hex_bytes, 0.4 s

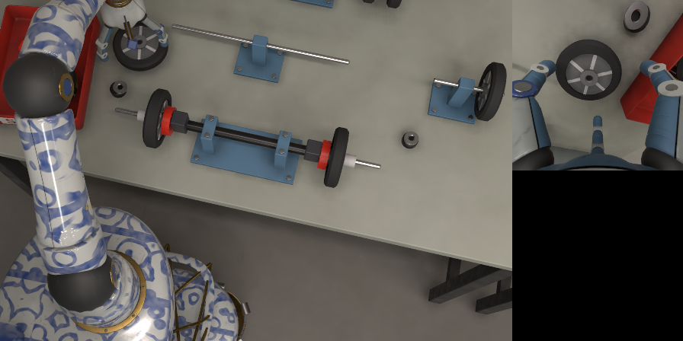R -267 1230 699, -4 100 1, -97 -4 23, 132, tips 0 -74 147, 64 37 146, -64 37 146. Base. Camera 1293, 0 95 30, 100 0 0

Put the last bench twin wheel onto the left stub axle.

7FA7B481A80080080012B800800800800800800800800800800800800
